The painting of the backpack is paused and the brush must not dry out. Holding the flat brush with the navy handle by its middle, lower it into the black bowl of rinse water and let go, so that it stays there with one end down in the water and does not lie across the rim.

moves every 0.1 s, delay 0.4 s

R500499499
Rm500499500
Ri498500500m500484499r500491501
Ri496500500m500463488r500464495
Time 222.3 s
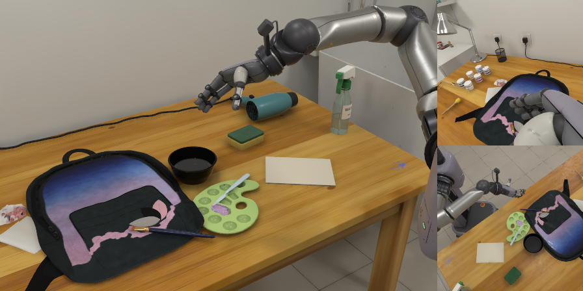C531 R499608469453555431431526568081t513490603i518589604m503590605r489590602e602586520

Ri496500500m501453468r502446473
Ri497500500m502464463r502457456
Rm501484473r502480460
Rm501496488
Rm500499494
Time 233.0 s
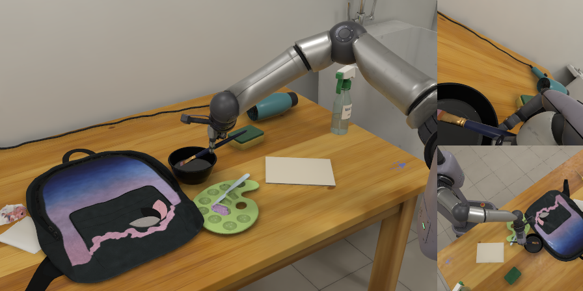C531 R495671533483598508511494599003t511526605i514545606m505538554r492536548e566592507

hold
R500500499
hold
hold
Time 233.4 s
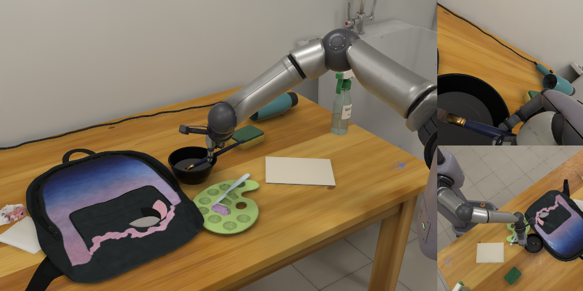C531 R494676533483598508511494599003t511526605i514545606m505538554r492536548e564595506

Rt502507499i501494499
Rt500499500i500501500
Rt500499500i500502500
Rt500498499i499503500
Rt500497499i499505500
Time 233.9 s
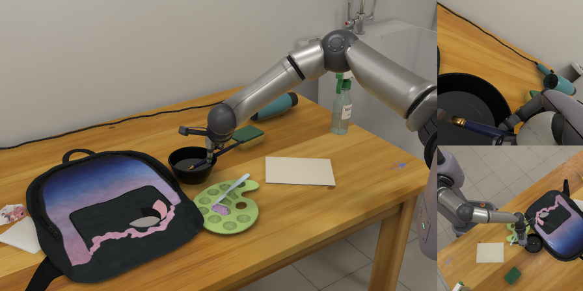C531 R494676533483598508511494599003t511526605i514545606m505538554r492536548e564595506

Rt501494499i498513499m500499502r500499502
Rt502496499i499515498m500499504r500499504
Rt502500500i500508499m500498504r500499505
Rt501504500i500502500m500498504r500499504
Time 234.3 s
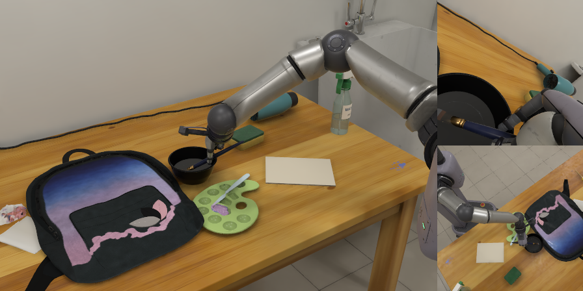C531 R494676533483598508511494599006t510523605i514545606m505538554r492536548e564595506

Rt501505500m500499503r500499503
Ri500498500
Rt500502500
R501494499m500501501r500500501
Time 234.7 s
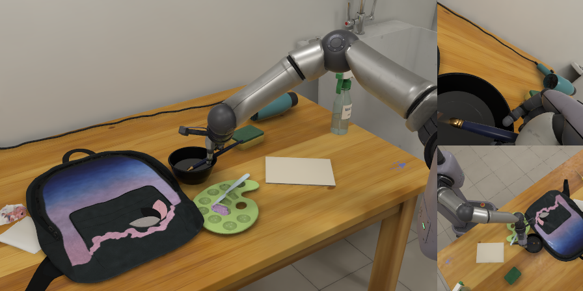C531 R494676533483598508511494599015t512519605i513557605m505536558r492534553e564595506

R501487499m500501501
R502476499500500501500t500491500i500508500m500501501
R503467499500500503500t500483500i500516500m500501501
R506458499500500508500t500476500i500523500
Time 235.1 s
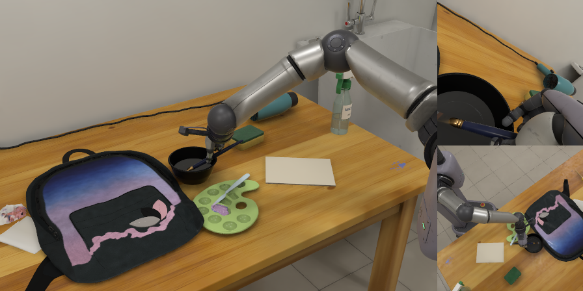C531 R494676533483598508511494599009t513524605i513556606m505535560r492534555e564595506

R510452499500500513500t500474498i500526498m500500501
R513450499500500516500t500481498e542480517
R514452498500500518500t500489498e543485518
R512460498500500516500
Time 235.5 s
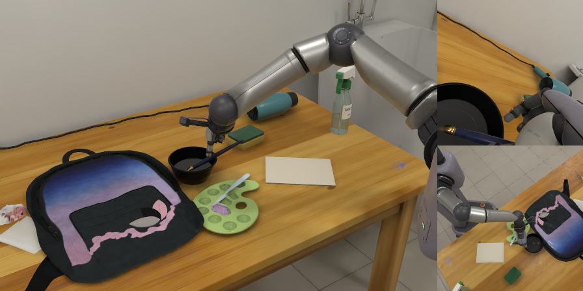C531 R495667533480598508511494599032t513509605i513571606m505537562r492534555e569590508

R509470499500500512500i500501500
R505480499500500508500
hold
hold
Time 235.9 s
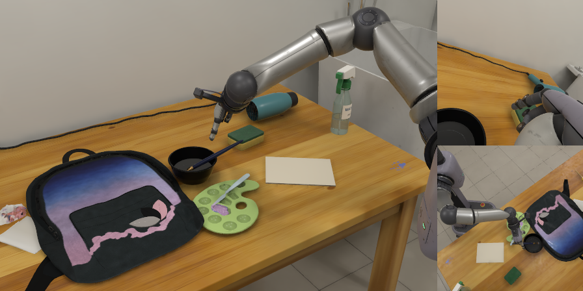C531 R498651533462592508512496599059t512490603i513588604m505536562r492534556e582584513

hold
hold
hold
hold
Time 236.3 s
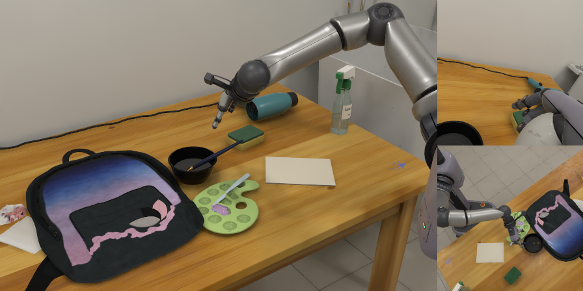C531 R499646533455589508512497599060t512490603i513589604m505536562r492534556e587583515

hold
hold
hold
hold
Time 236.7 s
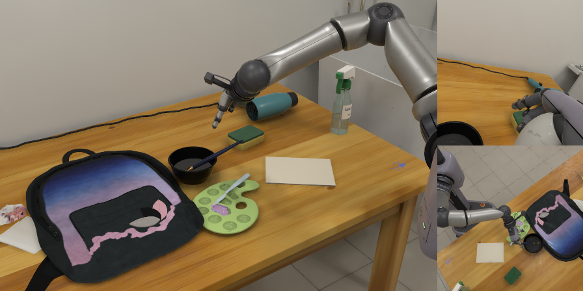C531 R499646533455589508512497599060t512490603i513589604m505536562r492534556e587583515

hold
hold
hold
hold
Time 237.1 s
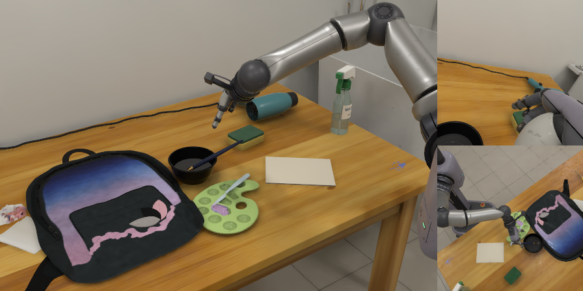C531 R499646533455589508512497599060t512490603i513589604m505536562r492534556e587583515

done
